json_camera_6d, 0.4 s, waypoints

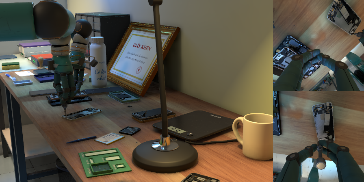R -242 24 1254, 2 97 25, 63 18 -75, 4, tips 0 -11 144, 12 10 146, -12 11 146. L -242 1 1399, -17 98 0, -34 -6 -94, 0, tips 0 5 145, 12 -3 147, -12 -5 146. Base. Camera 391, -2 -97 -25
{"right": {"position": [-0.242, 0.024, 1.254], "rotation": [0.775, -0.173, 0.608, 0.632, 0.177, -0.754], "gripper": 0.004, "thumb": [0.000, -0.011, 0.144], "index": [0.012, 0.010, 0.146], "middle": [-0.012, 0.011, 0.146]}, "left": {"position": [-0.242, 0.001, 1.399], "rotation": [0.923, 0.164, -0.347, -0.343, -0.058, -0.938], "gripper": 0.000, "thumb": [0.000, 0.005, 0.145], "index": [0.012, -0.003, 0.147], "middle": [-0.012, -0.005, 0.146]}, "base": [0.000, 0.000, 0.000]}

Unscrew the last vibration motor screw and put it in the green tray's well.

{"right": {"position": [-0.243, 0.027, 1.253], "rotation": [0.212, -0.246, 0.946, 0.977, 0.030, -0.211], "gripper": 0.000, "thumb": [0.000, 0.010, 0.134], "index": [0.012, -0.006, 0.138], "middle": [-0.012, -0.005, 0.139]}, "left": {"position": [-0.242, 0.001, 1.399], "rotation": [0.923, 0.165, -0.347, -0.342, -0.058, -0.938], "gripper": 0.000, "thumb": [0.000, 0.003, 0.144], "index": [0.012, -0.001, 0.146], "middle": [-0.012, -0.004, 0.145]}, "base": [0.000, 0.000, 0.000]}
